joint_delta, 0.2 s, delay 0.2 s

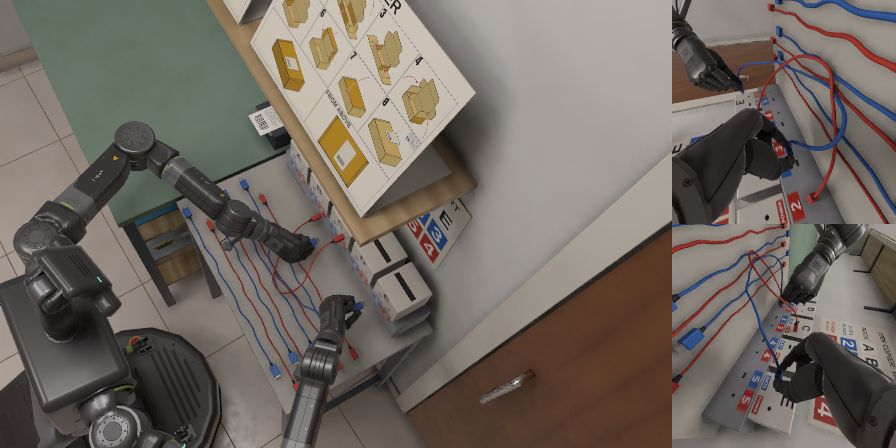R joints 103 61 -95 106 81 -26 -55, 620 -202 134, 82 -4 -57, 5 100 0, 4, tips 15 34 124, 16 62 126, 6 45 63, -10 43 56, -22 42 51. L joints 92 35 -93 103 35 -34 -12, 620 19 66, 83 2 -56, -2 100 0, 5, tips 15 -33 124, 15 -60 126, 7 -45 63, -10 -43 56, -22 -42 51. Torso joints 183. Base. Camera 269 -489 1544, 27 32 -91, 86 -50 8

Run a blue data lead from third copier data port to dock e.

R483457514411638506336496t501507498i501493498m500499501r500500501l501500500 L511473466411539577454495t502488497i502513496m500500500r500500500l500500500 T499 B500500500
